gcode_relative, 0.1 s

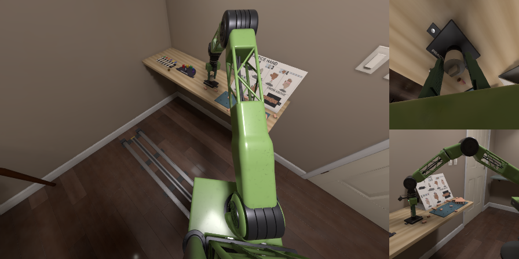R 1046 178 49, 0 0 -100, 43 -90 0, 45. Base. Camera 12 203 725, 57 7 -82, 12 -99 0

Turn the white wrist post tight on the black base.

G91 G1 X0.0 Y0.0 Z0.0 A0.0 B0.0 C8.7 S44.7
